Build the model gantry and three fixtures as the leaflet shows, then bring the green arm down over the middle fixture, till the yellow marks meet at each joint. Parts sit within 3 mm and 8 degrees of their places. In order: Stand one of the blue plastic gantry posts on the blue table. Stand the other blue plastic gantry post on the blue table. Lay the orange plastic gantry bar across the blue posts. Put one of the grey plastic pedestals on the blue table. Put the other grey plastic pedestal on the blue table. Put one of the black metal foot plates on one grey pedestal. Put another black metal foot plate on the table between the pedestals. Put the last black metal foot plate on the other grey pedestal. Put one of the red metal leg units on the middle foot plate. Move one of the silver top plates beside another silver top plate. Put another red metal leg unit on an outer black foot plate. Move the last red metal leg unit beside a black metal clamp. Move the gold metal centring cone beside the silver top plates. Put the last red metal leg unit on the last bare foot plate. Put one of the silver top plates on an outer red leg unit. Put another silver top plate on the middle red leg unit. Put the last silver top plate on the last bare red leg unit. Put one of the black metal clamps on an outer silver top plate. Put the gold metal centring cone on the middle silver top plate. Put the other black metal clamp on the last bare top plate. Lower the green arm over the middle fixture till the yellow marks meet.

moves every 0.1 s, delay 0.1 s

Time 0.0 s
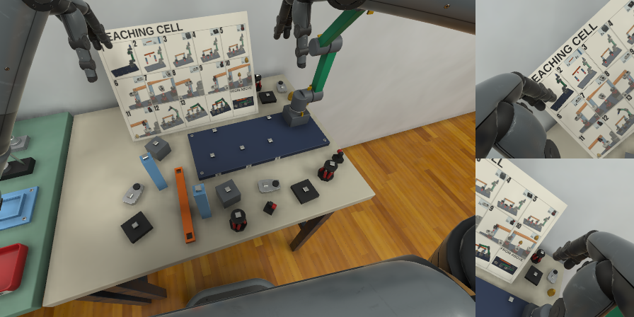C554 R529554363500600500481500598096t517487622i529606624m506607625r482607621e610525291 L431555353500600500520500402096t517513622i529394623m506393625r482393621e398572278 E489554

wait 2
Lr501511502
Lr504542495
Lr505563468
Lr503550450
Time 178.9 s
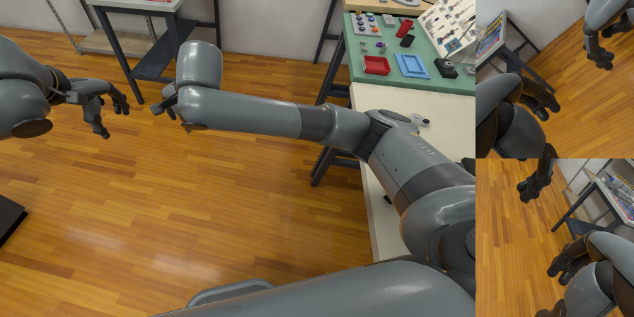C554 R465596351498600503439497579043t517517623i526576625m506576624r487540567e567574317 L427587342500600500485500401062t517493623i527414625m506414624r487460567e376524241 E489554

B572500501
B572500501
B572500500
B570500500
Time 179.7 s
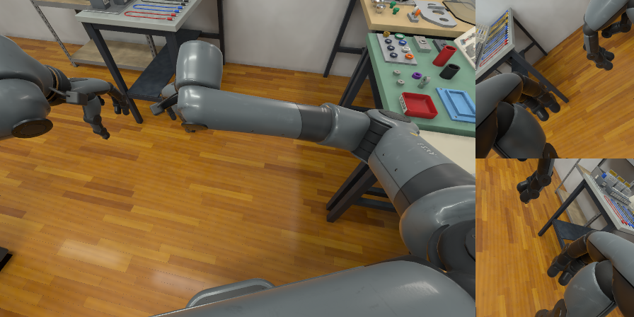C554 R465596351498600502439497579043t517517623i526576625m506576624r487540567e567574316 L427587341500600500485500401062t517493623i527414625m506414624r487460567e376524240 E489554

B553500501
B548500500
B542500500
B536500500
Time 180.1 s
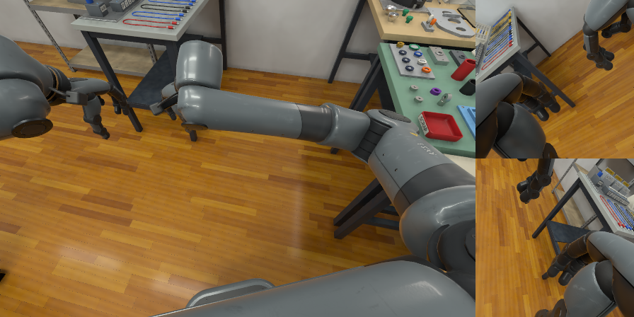C554 R465596350498600502439497579043t517517623i526576625m506576624r487540567e567574316 L427587341500600500485500401062t517493623i527414625m506414624r487460567e376524240 E489554

B529500500
B522500500
B515500500
B507500500
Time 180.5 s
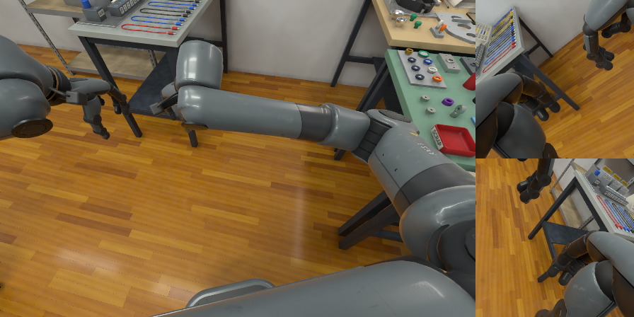C554 R465596350498600502439497579043t517517623i526576625m506576624r487540567e567574316 L427587341500600500485500401062t517493623i527414625m506414624r487460567e376523240 E489554

B502500498
B500500494
B499500488
B499500482
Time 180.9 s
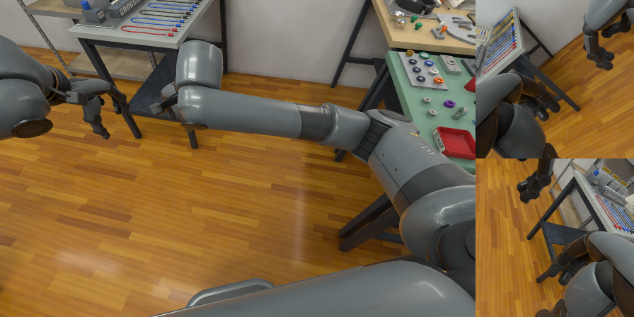C554 R465596351498600503439497579043t517517623i526576625m506576624r487540567e567574317 L427587342500600500485500401062t517493623i527414625m506414624r487460567e376524241 E489554

B500500476
R501499500 B500500471
L501500500 B500500467
R501500500 B500500462
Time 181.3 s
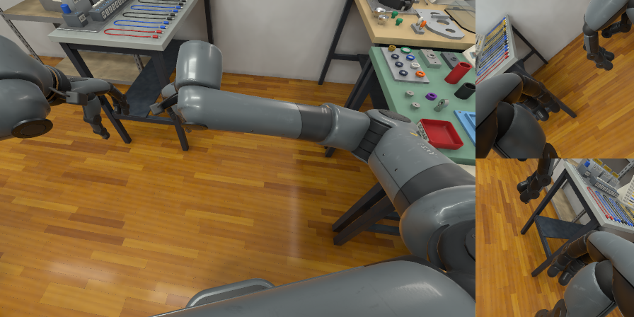C554 R465596351498600503439497579043t517517623i526576625m506576624r487540567e567574316 L427587342500600500485500401062t517493623i527414625m506414624r487460567e376524241 E489554

B500500457
L501500501 B500500452
R501500500 B500500448
B500500443
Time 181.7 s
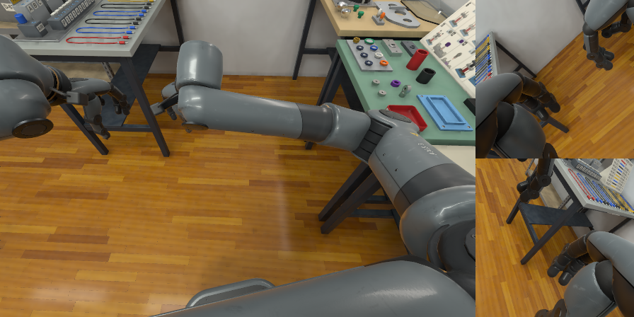C554 R465596351498600503439497579043t517517623i526576625m506576624r487540567e568574316 L428587342500600500485500401062t517493623i527414625m506414624r487460567e376524241 E489554

B500500439
B500500435
L501499500 B500500432
R501500500 B500500428
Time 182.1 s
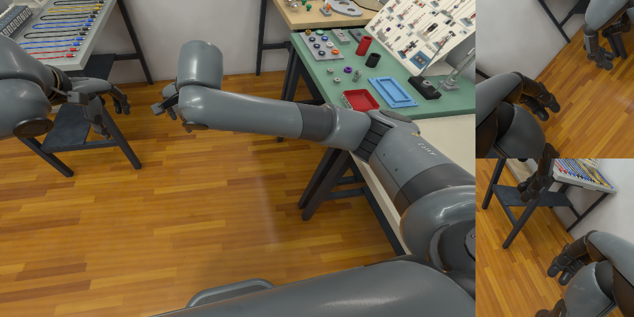C554 R465596351498600503439497579043t517517623i526576625m506576624r487540567e568574316 L428587342500600500485500401062t517493623i527414625m506414624r487460567e376524241 E489554

B500500425
B500500422
B500500420
B500500418
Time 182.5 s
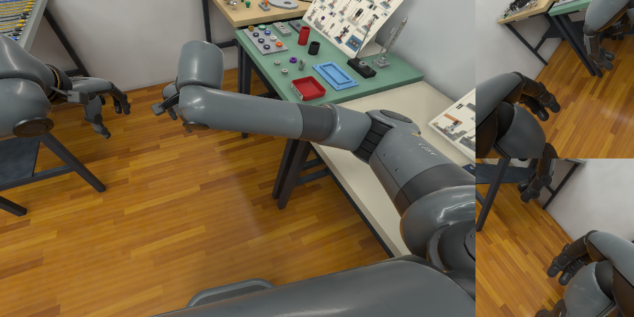C554 R466596351498600503439497579043t517517623i526576625m506576624r487540567e568574316 L428587342500600500485500401062t517493623i527414625m506414624r487460567e376524241 E489554

B500500416
R501499500 B500500414
B500500413
L501500500 B500500413
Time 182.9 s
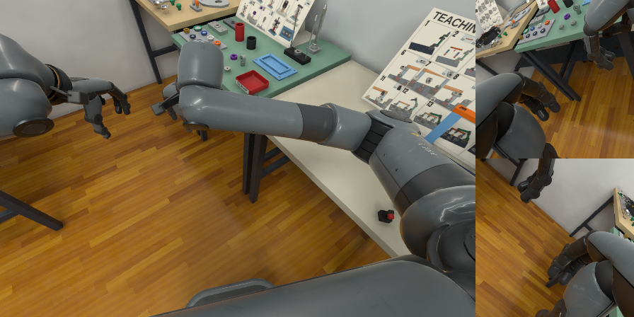C554 R466596351498600502439497579043t517517623i526576625m506576624r487540567e568574316 L428587342500600500485500401062t517493623i527414625m506414624r487460567e376524241 E489554

B500500413
B500500413
B500500413
B500500414
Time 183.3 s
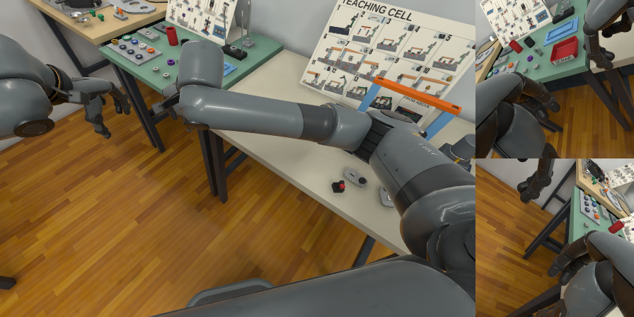C554 R466596351498600502439497579043t517517623i526576625m506576624r487540567e568574316 L428587342500600500485500401062t517493623i527414625m506414624r487460567e376524241 E489554

B500500415
B500500417
B500500419
B500500421
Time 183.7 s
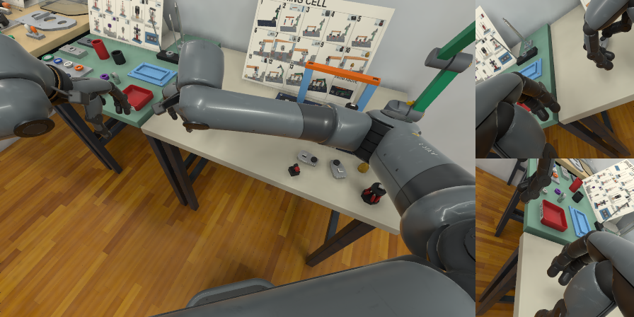C554 R466596351498600502439497579043t517517623i526576625m506576624r487540567e568574316 L428587342500600500485500401062t517493623i527414625m506414624r487460567e376524241 E489554

B500500424
B500500426
B500500430
R499500500 B500500433
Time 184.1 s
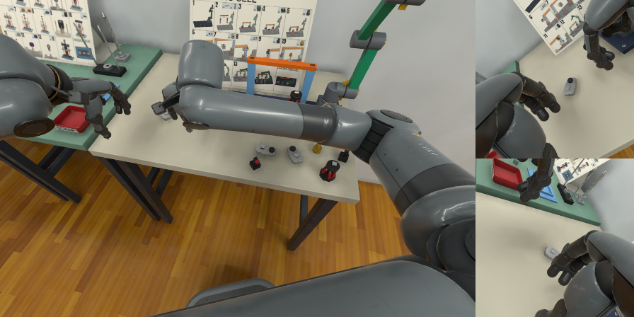C554 R466596351498600502439497579043t517517623i526576625m506576624r487540567e568574316 L428587342500600500485500401062t517493623i527414625m506414624r487460567e376524241 E489554

B500500438
L499500499 B500500442
B500500446
B500500450
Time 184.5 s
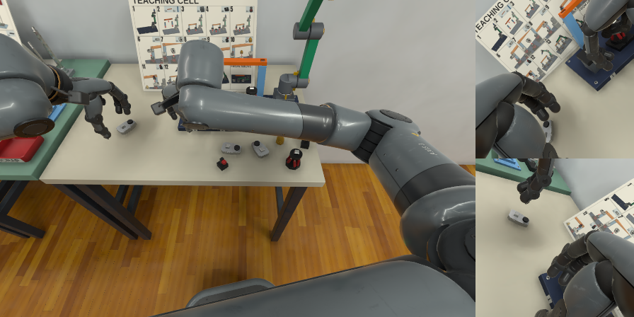C554 R465596351498600502439497579043t517517623i526576625m506576624r487540567e568574316 L428587342500600500485500401062t517493623i527414625m506414624r487460567e376524241 E489554

R500500499 B500500455
B500500461
B500500466
L499499499 B500500471
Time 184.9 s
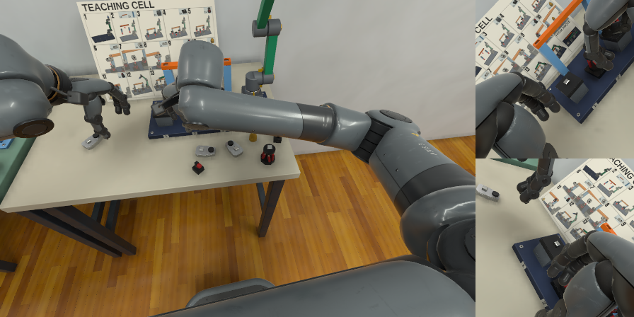C554 R465596351498600503439497579043t517517623i526576625m506576624r487540567e568574316 L428587342500600500485500401062t517493623i527414625m506414624r487460567e376524241 E489554

R499499500 B500500475
B500500481
R499500499 L500500500 B500500487
R499500499 L499500500 B500500493
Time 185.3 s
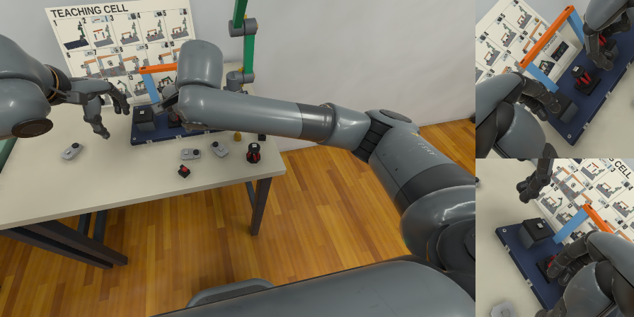C554 R465596351498600503439497579043t517517623i526576625m506576624r487540567e568574316 L428587342500600500485500401062t517493623i527414625m506414624r487460567e376524241 E489554

hold
hold
hold
E513491
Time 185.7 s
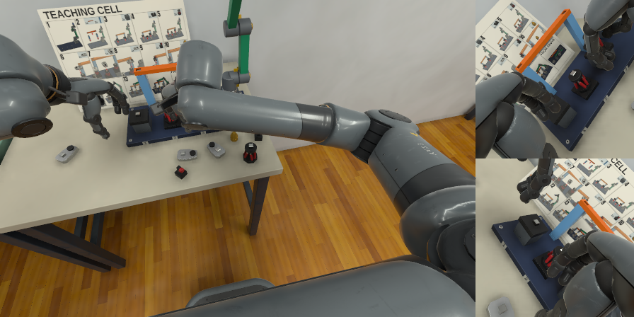C554 R465596351498600503439497579043t517517623i526576625m506576624r487540567e567574316 L427587342500600500485500401062t517493623i527414625m506414624r487460567e376524241 E489554

E539471
E570447
E592430
E593430
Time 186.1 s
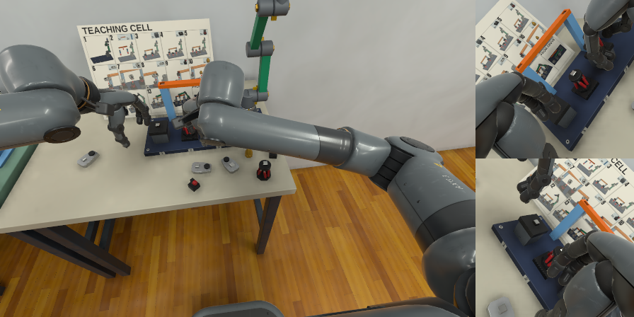C548 R481598353499600503450497586043t517517623i526576625m506576624r487540567e578576305 L443589349500600500472500404062t517493623i527414625m506414624r487460567e378525255 E496549

E572446
hold
hold
hold
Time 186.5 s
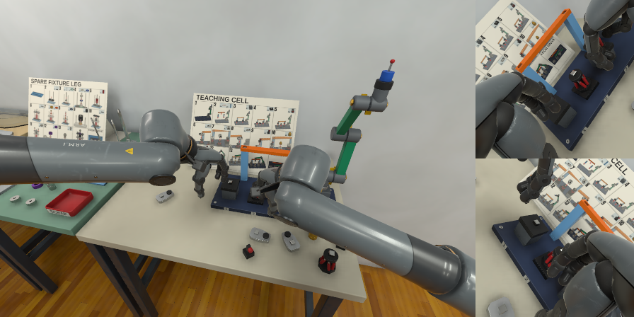C534 R523603349500600503481497598043t517517623i526576625m506576624r487540567e599581272 L485595358500600500442500418062t517493623i527414625m506414624r487460567e394531291 E515534

R501500500 L501500500
hold
hold
hold
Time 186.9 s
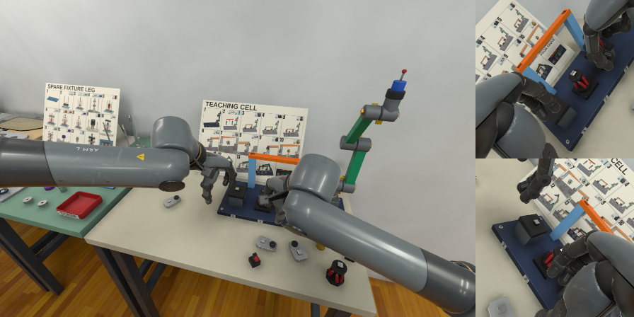C533 R525604348500600503483497598043t517517623i526576625m506576624r487540567e600582270 L488595358500600500441500420062t517493623i527414625m506414624r487460567e395532293 E517533

R511495497 L511502494500504500500t500498500i500502500m500502500
R523489495500501500500 L523505488500508500500
R536483493 L536508482500514500500
R545479492499501500500 L545511478500520500500
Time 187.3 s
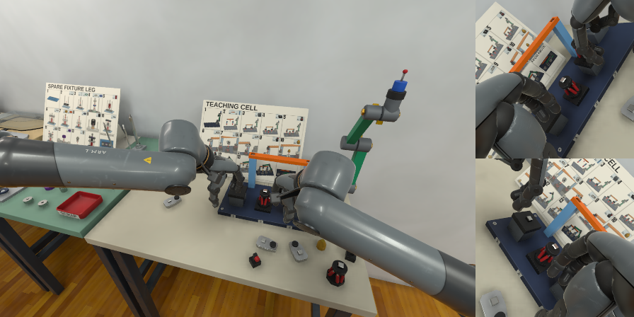C533 R532601347500600503484497599043t517517623i526576625m506576624r487540567e603581268 L495597355500600500434500425059t517491623i527415625m506415625r487460567e397532295 E517533

R551475490499502500500 L550512476500525500500
R553474490499502500500 L551512475500529500500e529503527
R554474490499502500500 L550512475500531499500e533502526
R554474490498502500500 L548511476500531499500
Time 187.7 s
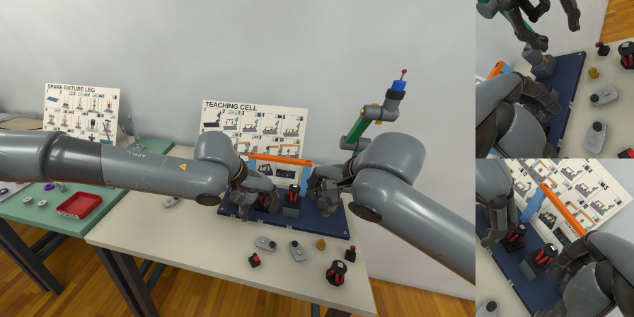C533 R554590343500600502486498599043t517517623i526576625m506576624r487540567e614576257 L516602344499600500410499456059t517491623i527415625m506415625r487460567e407534306 E517533

R553474490498502500500 L547511476499530500500
R552473490499502499500 L547511476499531500500
R549476490499502499500 L549512476500531499500
R544479492499502500500e510484479 L551512475500529499500e551515517
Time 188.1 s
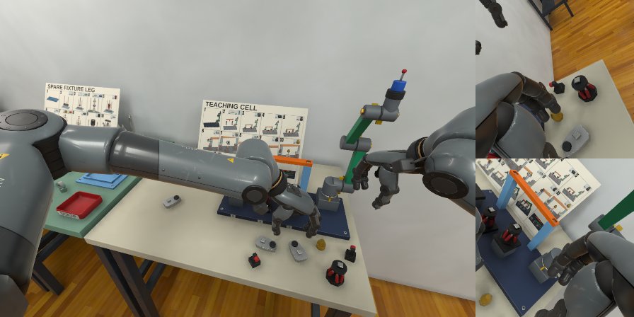C533 R577578338500600501489499599043t517517623i526576625m506576624r487540567e622569245 L537607334499600500400499501059t517491623i527415625m506415625r487460567e425538317 E517533

R534484494 L549511476500525499500
R524488495 L544509479500520499500
R511494498 L532508483500514499500
L522505489500508499500
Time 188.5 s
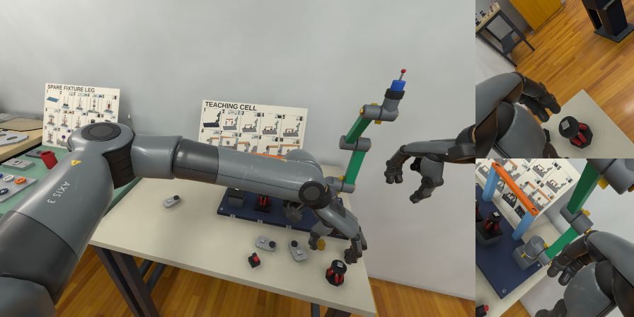C533 R590572336500600500490500600043t517517623i526576625m506576624r487540567e625564238 L557612324499600499406500535059t517491623i527415625m506415625r487460567e446545323 E517533

R499500500 L511502495500503500500
L503501498
hold
hold
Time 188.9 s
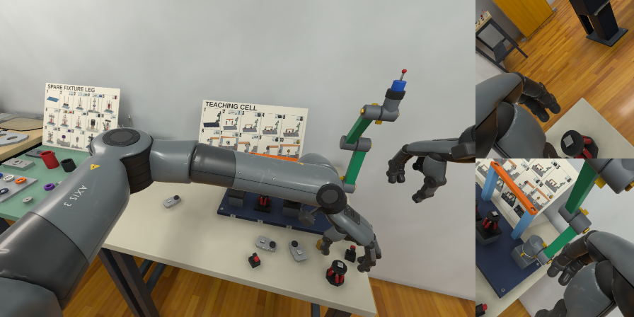C533 R590572336500600500490500600043t517517623i526576625m506576624r487540567e626564237 L561613322499600500408500540059t517491623i527415625m506415625r487460567e453548324 E517533

L500509499
L501519498e503506500
L501525498500499500500e503509500
L501525500e503510500
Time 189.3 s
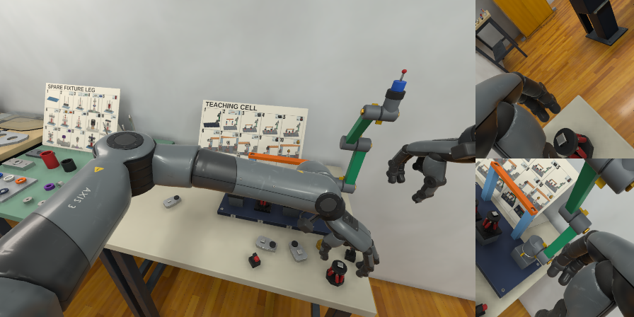C533 R590572336500600500490500600043t517517623i526576625m506576624r487540567e626564237 L562618321499600500408500540059t517491623i527415625m506415625r487460567e454549324 E517533

L500527500e502510500
L500526500
L500522500
L500516500
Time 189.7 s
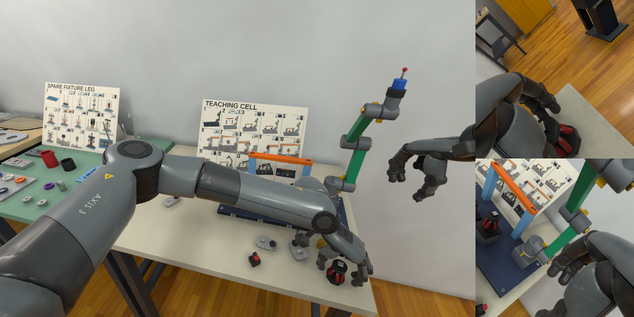C533 R590572336500600500490500600043t517517623i526576625m506576624r487540567e626564238 L562629321499600500408500539059t517491623i527415625m506415625r487460567e456553323 E517533

L500509500
hold
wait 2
Lt500495500i499505500m500505500
hold
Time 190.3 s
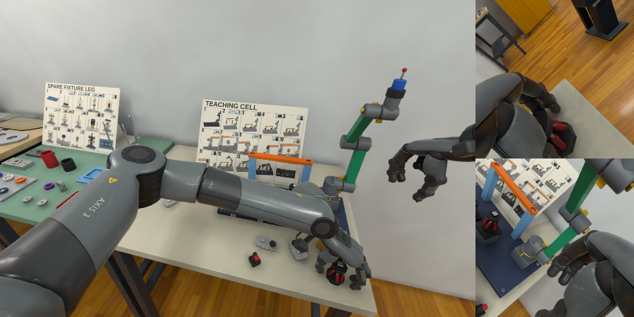C533 R590572336500600500490500600043t517517623i526576625m506576624r487540567e626564238 L562632321500600500408500539058t517491623i527416625m506416624r487460567e456556324 E517533

Lt500495500i499505500
Lt500495500i500505500m500504500
Lt500495500m500504500
Lt500495500i500505500m500504500
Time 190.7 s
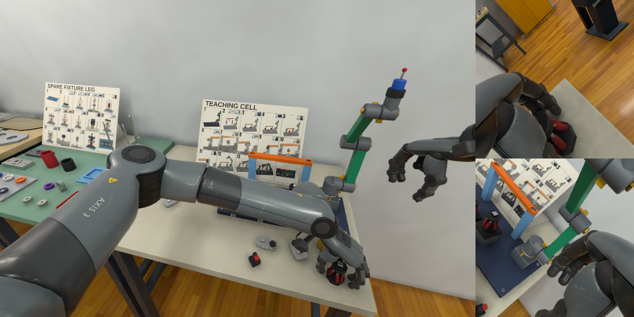C533 R590572336500600500490500600043t517517623i526576625m506576624r487540567e626564238 L562631321500600500408500539051t517488623i527420625m506421624r487460567e456556324 E517533

L499503500t500495500i500505500m500504500
Lt500495500m500504500
Lt500495500i500505500m500504500
Lt500495500i500505500m500504500
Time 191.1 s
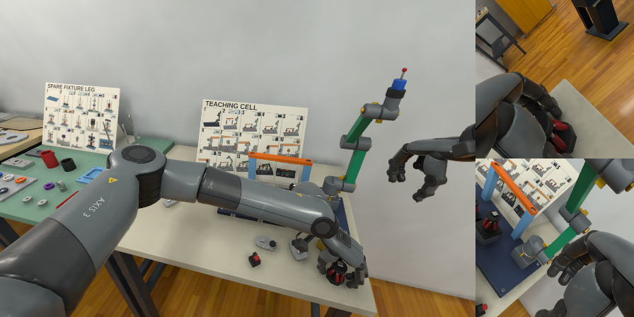C533 R590572336500600500490500600043t517517623i526576625m506576624r487540567e626564238 L562631321500600500408500539044t517485623i526423625m506426624r487460567e456556324 E517533

Lt500495500i500505500m500504500
Lt500495500i500505500m500499500
Lt500499500i500505500
Li499505500
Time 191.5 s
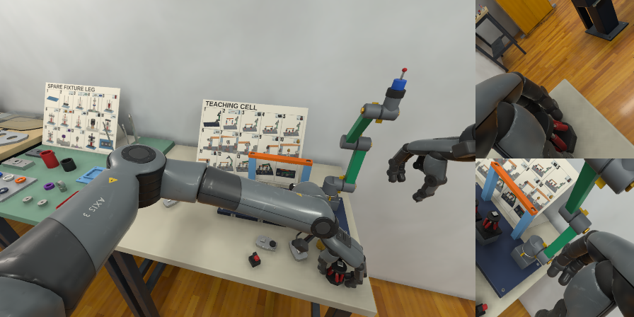C533 R590571336500600500490500600043t517517623i526576625m506576624r487540567e626564238 L562631321500600500408500539039t516484624i526427625m506429624r487460567e456556324 E517533

Li499506500
Li499506500
Lt500498500i500502499
Lt501483497i499508497m500506498r500500499
Lt503469492i499516495m500513496r500500497
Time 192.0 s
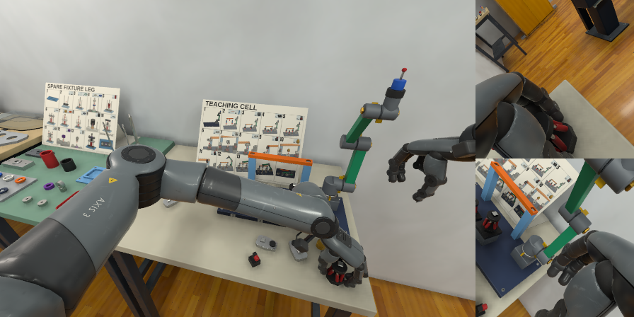C533 R590572336500600500490500600043t517517623i526576625m506576624r487540567e626564238 L562631321500600500408500539038t516484624i526430625m506428624r487460567e456556324 E517533

L499503501t504460487i498520494m500517494
Lr500500497
R501500500 Lt504462487i498519494m500517494r500500497
Lr500500497
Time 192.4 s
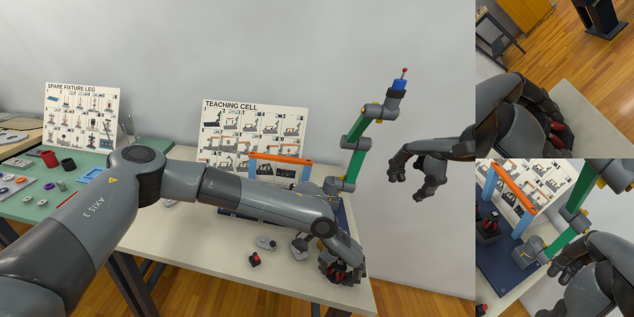C533 R590571336500600500490500600043t517517623i526576625m506576624r487540567e626564238 L562632322499600500408499539032t516480623i525433624m506430623r487460563e456556324 E517533

Lr500500497
hold
L499497501500499499500r500499497
L497487503
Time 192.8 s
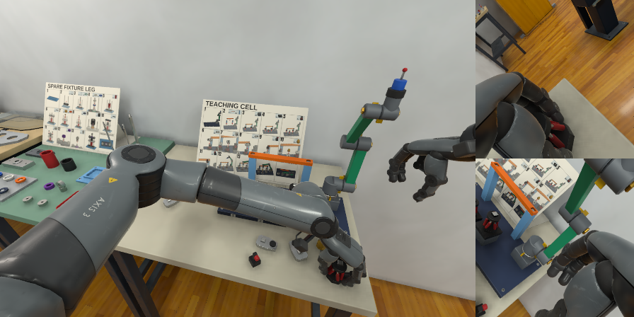C533 R590571336500600500490500600043t517517623i526576625m506576624r487540567e626564238 L562631321500600500408500539032t516480623i525433624m506430624r487460559e456556324 E517533

L490478511500495500500t504465489i499517495m500516494r500499498
L477477523500488500500t503472493i499513497m500513496r500499498
L467479532500482500500t504471492i499514496r500499499e465479499
L463480537500476500500t504468490i499516495m500516494r500499499e463475496
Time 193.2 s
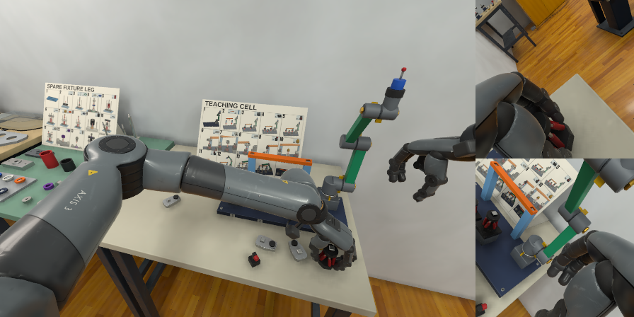C533 R590572336500600500490500600043t517517623i526576625m506576624r487540567e625564238 L555624329500600500404500527032t516480623i525433625m506429624r487458557e449551324 E517533

R499500500 L463481538500473500500t505464488i499518494m500518493e463477493
L464483536499471500500t505463487i498519493m500519492e465482491
L466483535499471500500
L468484533500471500500
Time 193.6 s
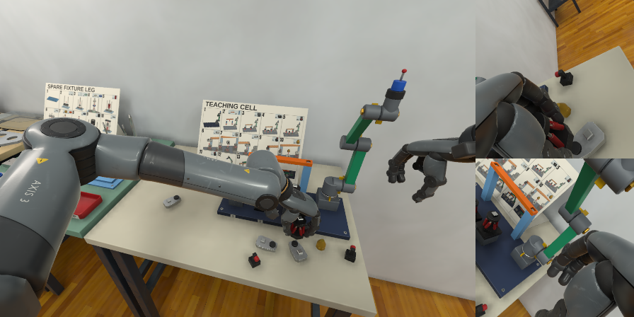C533 R590572336500600500490500600043t517517623i526576625m506576624r487540567e626564237 L539616344501600499401501486031t516479623i525433624m506430624r486457556e433542321 E517533

L468484532500471500500
L468484532500471500500
L468485533500471500500
L467486534500470500500
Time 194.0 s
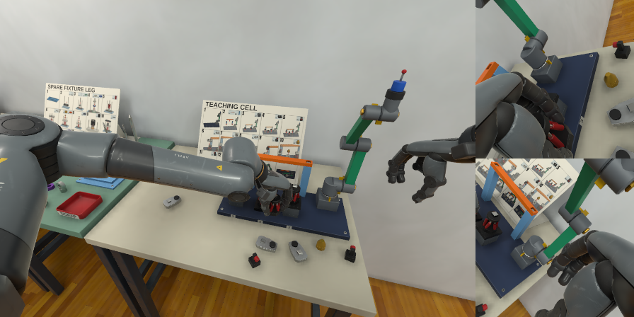C533 R590572336500600500490500600043t517517623i526576625m506576624r487540567e626564237 L525609359501600499416501446031t516480623i525434624m506430624r486457556e422539316 E517533

L465489536500471500500e489495493
L462491538500471500500
L463493538500474500500
L465495535500479500500
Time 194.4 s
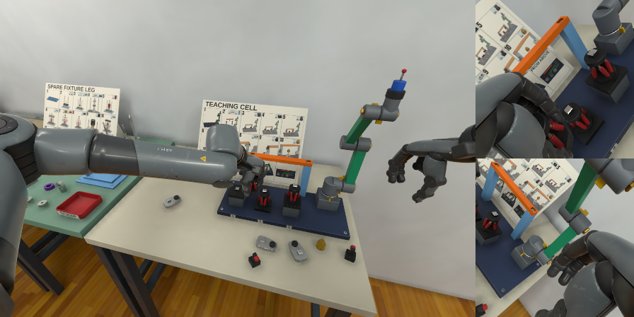C533 R590572336500600500490500600043t517517623i526576625m506576624r487540567e626564237 L509604375502600500447501415031t516480623i525434624m506430624r486457556e416537313 E517533

L472497529500485500500
L479498521500490500500
L488499512500495501500
hold
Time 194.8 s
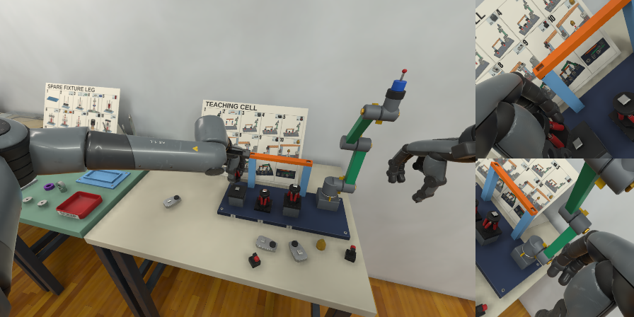C533 R590572336500600500490500600043t517517623i526576625m506576624r487540567e626564237 L498603386503600500466501406031t516480623i525434624m506430624r486457556e414538312 E517533

hold
hold
L500499500
L501502499501500500500
L505508498502501499500
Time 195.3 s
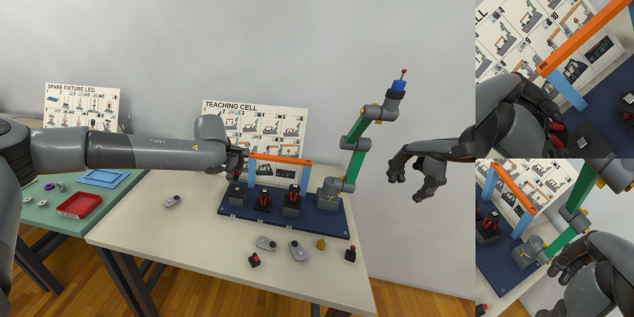C533 R590572336500600500490500600043t517517623i526576625m506576624r487540567e626564237 L498603387502600500466501406031t516480623i525434624m506430624r486457556e414538312 E517533

L508512497502502499500
L509514497502502499500e504504503
L507514497i499517494
L504512498
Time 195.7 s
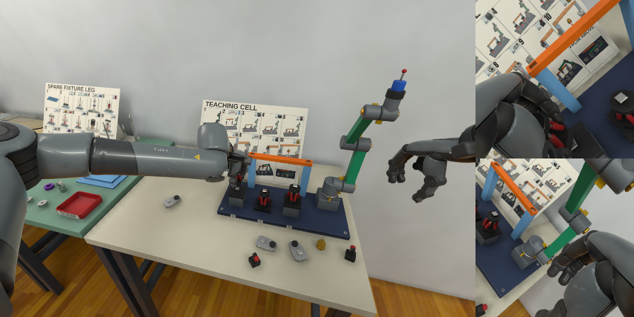C533 R590572336500600500490500600043t517517623i526576625m506576624r487540567e626564237 L500608386503600503464504407031t516480623i525434624m506430624r486457556e415540313 E517533

L502510499
R500500500 L500506500
L500504500
L500504500
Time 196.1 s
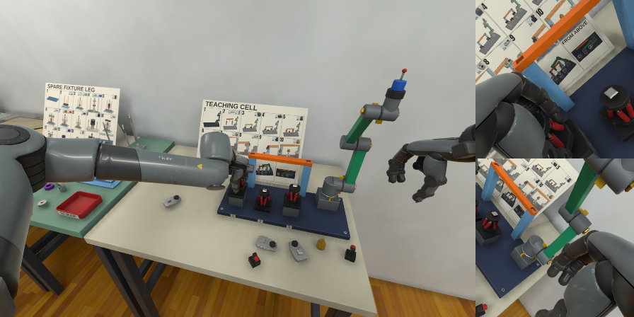C533 R590572336500600500490500600043t517517623i526576625m506576624r487540567e626564237 L502612385503600503464504407031t516480623i525434624m506430624r486457556e416542314 E517533

L500503499
hold
hold
hold
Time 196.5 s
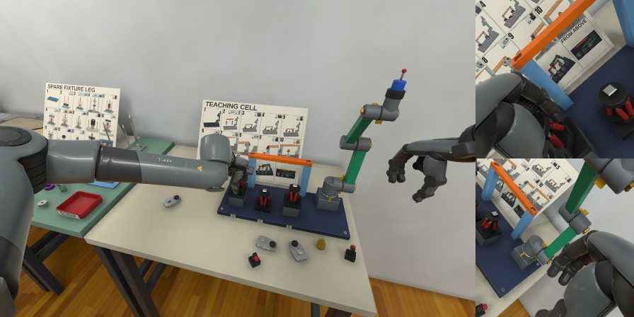C533 R590572336500600500490500600043t517517623i526576625m506576624r487540567e626564238 L502613385503600503464504407031t516480623i525434624m506430624r486457556e416542314 E517533

hold
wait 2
L500501500
L500503500
L500504500
